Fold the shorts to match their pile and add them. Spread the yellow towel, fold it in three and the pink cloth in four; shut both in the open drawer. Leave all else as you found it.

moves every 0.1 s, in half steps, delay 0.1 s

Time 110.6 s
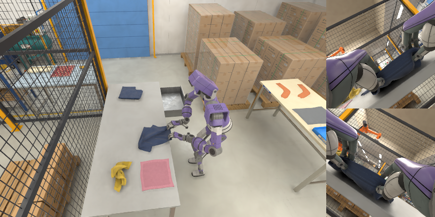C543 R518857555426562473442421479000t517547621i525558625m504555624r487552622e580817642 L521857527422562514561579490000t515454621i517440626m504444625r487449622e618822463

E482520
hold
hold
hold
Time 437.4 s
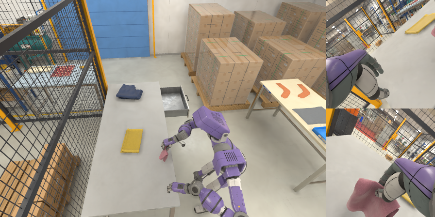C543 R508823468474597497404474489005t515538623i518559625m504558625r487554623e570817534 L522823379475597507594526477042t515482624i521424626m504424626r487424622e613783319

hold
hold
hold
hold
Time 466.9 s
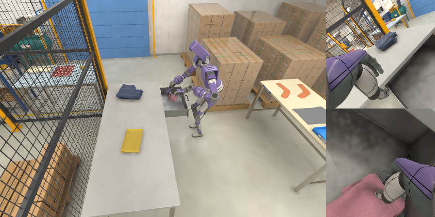C543 R530900755533594498406533508007t517537623i522559625m504559624r487556622e595826797 L549823659475597507594526476042t515482624i521424626m504424626r487424622e640782599

R519452492499496510500m500495499r500499500
R519444492499494512500t500516494i499489496r500498500
R521440488499490512500m500494498
R519442486499488514500
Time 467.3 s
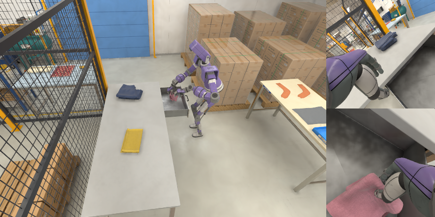C543 R534889753525597499403525504007t517537623i522560625m504559625r487555622e600825803 L549823659475597507594526476042t515482624i521424626m504424626r487424622e640782599

R518442484499486514500
R518444484499484514500
R516448479499482514500e504488522
R514454479501482512500e498488518
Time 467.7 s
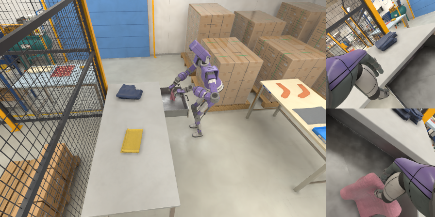C543 R538877750514599500401514493007t517537623i521560625m504559625r487554622e604824809 L549823659475597507594526476042t515482624i521424626m504424626r487424622e640782599

R508462479501480510500
R506472479499478508500
R504478478499478506500
R502484480500478504500
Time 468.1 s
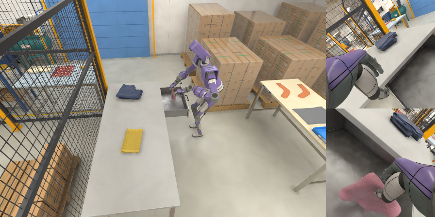C543 R539869745506600502403506478007t518538623i521560625m504559625r487554622e603821812 L549823659475597507594526476042t515482624i521424626m504424626r487424622e640782599

R500488480500476502500
R500490480498476502500
R500490482498476502500
R500490484498478502500i499488496
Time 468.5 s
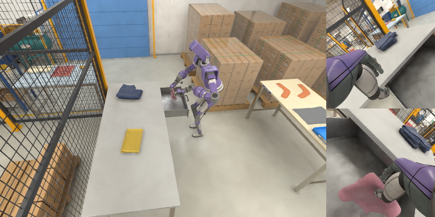C543 R539866741504600502408504461006t518538623i521560625m504558625r487554622e601820813 L549823659475597507594526476042t515482624i521424626m504424626r487424622e640782599

R498492484498478502500
R500494482498476502500
R500494484498476502500
R498494484498478502500
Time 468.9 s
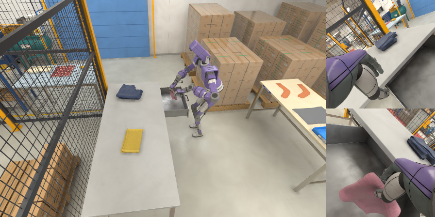C543 R539865737502600501416502445006t518538623i521560625m504558625r487554622e598818814 L549823659475597507594526476042t515482624i521424626m504424626r487424622e640782599

R498496484498478502500
R498496484498476502500
R499496486498476500500
R500496484500476500500
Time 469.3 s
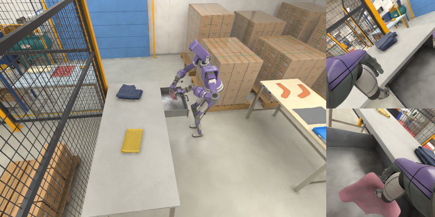C543 R538864733500600500427501432006t519538623i521560625m504558625r487554622e595816814 L549823659475597507594526476042t515482624i521424626m504424626r487424622e640782599

R498500484500478500500
R498500484498478500500
R497500486498476500500
R497498486500476502500
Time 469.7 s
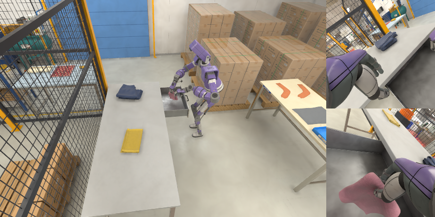C543 R538864730501600500440500420006t519538623i521560625m504558625r487554622e591814813 L549823659475597507594526476042t515482624i521424626m504424626r487424622e640782599

R498498484500476502500
R498500484500476500500
R495500485500478500500m500495498
R497500486500478500500
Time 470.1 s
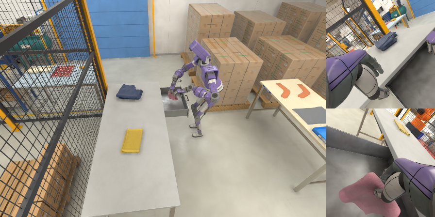C543 R537863727500600500455500411006t519538623i521560625m504558625r487554622e587812812 L549823659475597507594526476042t515482624i521424626m504424626r487424622e640782599

R497500486500476500500
R495498485500476500500r500499500
R495500487500476500500
R495500487500478500500
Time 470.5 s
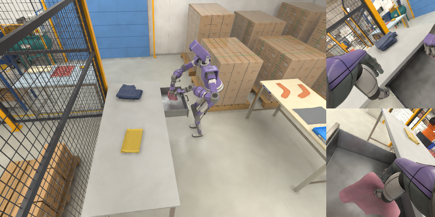C543 R536863724499600500472500404006t519538623i521560625m504558625r487554622e583811809 L549823659475597507594526476042t515482624i521424626m504424626r487424622e640782599

R495500485500478500500
R497500486500476500500
R495500487500476500500
R495500487500478498500
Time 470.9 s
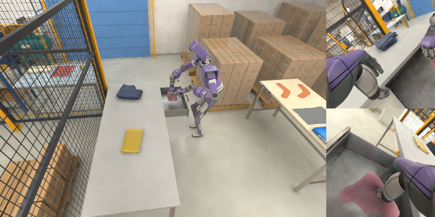C543 R536863721499600500489500401006t520538623i521560625m504557625r487553622e579810805 L549823659475597507594526476042t515482624i521424626m504424626r487424622e640782599

R497500490500480498500e480490482
R497498490500482500500
R497498494500486500500
R499500494500490500500
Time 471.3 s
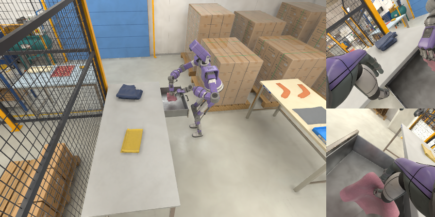C543 R535863718500600500503500400006t520538623i521560625m504557625r487553622e575808801 L549823659475597507594526476042t515482624i521424626m504424626r487424622e640782599

hold
R498500500500498500500
hold
R500500500
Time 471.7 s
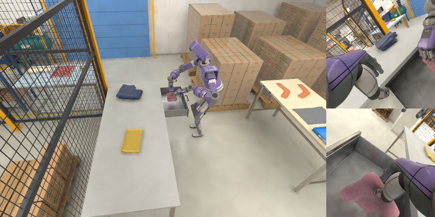C543 R534863718500600500507500400006t520538623i521560625m504557625r487553622e574808800 L549823659475597507594526476042t515482624i521424626m504424626r487424622e640782599

hold
hold
hold
hold
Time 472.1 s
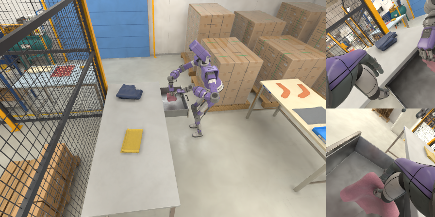C543 R534863718500600500507500400006t520538623i521560625m504557625r487553622e574808800 L549823659475597507594526476042t515482624i521424626m504424626r487424622e640782599

hold
hold
hold
hold
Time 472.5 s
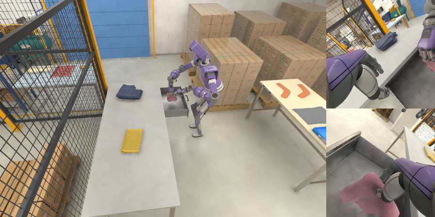C543 R534864718500600500507500400006t520538623i521560625m504557625r487553622e574808800 L549823659475597507594526476042t515482624i521424626m504424626r487424622e640782599

hold
hold
hold
R500498496498500500500
R501498492496500500500
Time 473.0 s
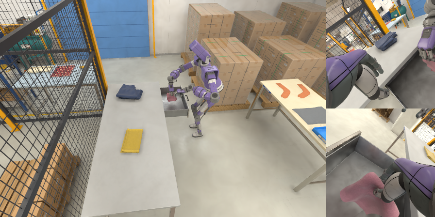C543 R534863718500600500507500400006t520538623i521560625m504557625r487553622e574808800 L549823659475597507594526476042t515482624i521424626m504424626r487424622e640782599

R499498486492500499500
R498498482488500499500
R500498480486500499500
R500498478484498498500
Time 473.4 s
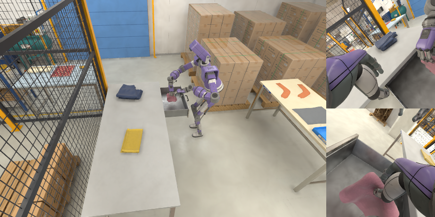C543 R534863714501600493506493400006t520538623i521560626m504557625r487553622e574809799 L549823659475597507594526476042t515482624i521424626m504424626r487424622e640782599

R500498478484498500500
R498498478484500500500m501495498
R500498478482500498500
R500498478482500498500
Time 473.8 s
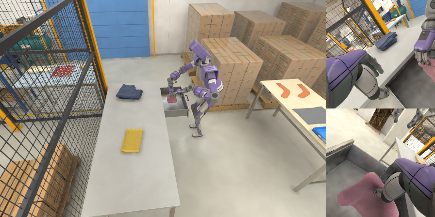C543 R534863709501598481507481402006t520538623i521560626m504558625r487553622e576812797 L549823659475597507594526476042t515482624i521424626m504424626r487424622e640782599

R498500480482500498500
R498502480484500498500
R498500482484500500500
R498500482484500500500
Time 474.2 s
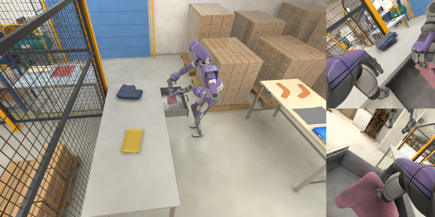C543 R534862704503595469507469405006t520538623i521561626m504558625r487553622e578815795 L549823659475597507594526476042t515482624i521424626m504424626r487424622e640782599

R498500484484502498500
R500502482482500498500
R498502484482500500500
R498502484484500500500
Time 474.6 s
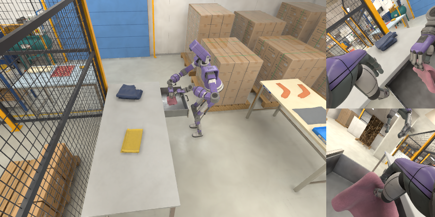C543 R533862700503590457506457410006t520538623i521561626m504558625r487553622e580818791 L549823659475597507594526476042t515482624i521424626m504424626r487424622e640782599

R500504484484500498500
R499504486484500498500
R499506486484500498500
R497506486484500498500
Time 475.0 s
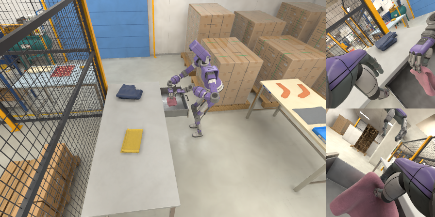C543 R533863696504584446506446416006t520539622i521561626m504558625r487553622e582821787 L549823659475597507594526476042t515482624i521424626m504424626r487424622e640782599

R497508486484500498500
R497508486482500500500
R497510486484500500500
R497512488484500498500
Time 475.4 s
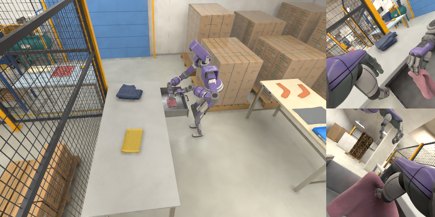C543 R533864692504577436505436423005t520539622i521561626m504558625r487553622e584824781 L549823659475597507594526476042t515482624i521424626m504424626r487424622e640782599

R496518502488500499500
R494524516494500499500
R493524527
R492522535
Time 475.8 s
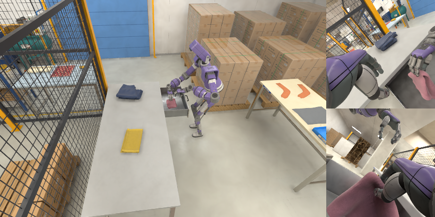C543 R532868693505572431505431428005t520539622i521561626m504558625r487553622e584825776 L549823659475597507594526476042t515482624i521424626m504424626r487424622e640782599

R492520539
R492518539
R492518539502500500500
R494518540504500500500e492492517
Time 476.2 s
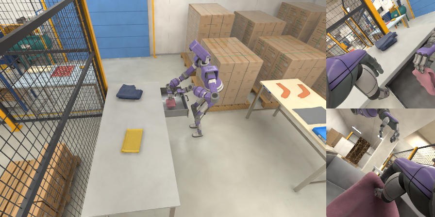C543 R530873702505572431505431428005t520539622i521561626m504558625r487553622e583824777 L549823659475597507594526476042t515482624i521424626m504424626r487424622e640782599

R494516540506500501500
R494514540508500501500
R494516540508500501500
R494516538508500501500
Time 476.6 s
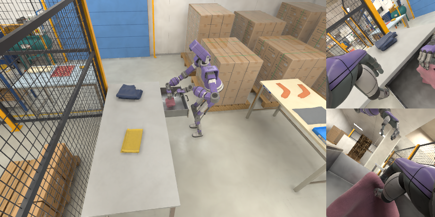C543 R529876711504575435505434425005t520539622i521561626m504558625r487553622e582823781 L549823659475597507594526476042t515482624i521424626m504424626r487424622e640782599

R494516540510500501500
R494516540510500501500
R494516538510498501500
R492516537512500501500
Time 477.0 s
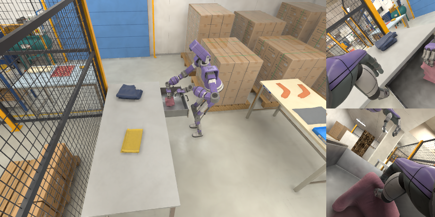C543 R528880720504580440505440420006t520539623i521561626m504558625r487553622e582822784 L549823659475597507594526476042t515482624i521424626m504424626r487424622e640782599

R492516537514500499500
R494518538514500499500
R495516534512500501500
R495514528512500501500
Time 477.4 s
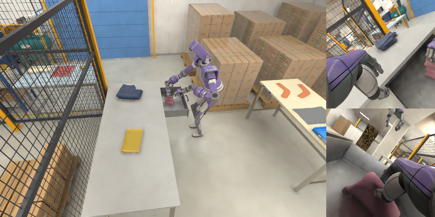C543 R526884728504585448506448415006t520538623i521560626m504558625r487553622e580820787 L549823659475597507594526476042t515482624i521424626m504424626r487424622e640782599

R496510522510500501500
R497506514506500501500
R497504508504500500500
hold
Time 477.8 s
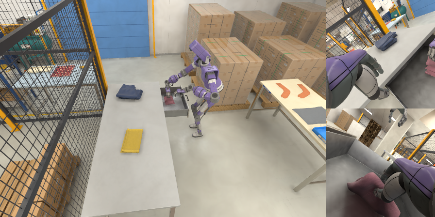C543 R525886732503588453506453412006t520538623i521560626m504558625r487553622e580819789 L549823659475597507594526476042t515482624i521424626m504424626r487424622e640782599

hold
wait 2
R499502506502500500500
R499506512506500501500
R498510518510500501500
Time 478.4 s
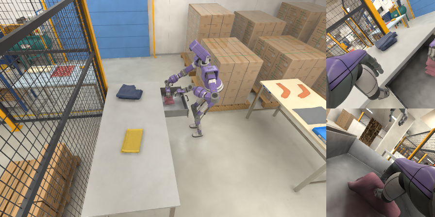C543 R525887733503589455506455411006t520538623i521560626m504557625r487553622e580819789 L549823659475597507594526476042t515482624i521424626m504424626r487424622e640782599

R498512522514502501500
R497516528518502502500
R497518530518502502500
R495518530518502502500t498516494e496490520
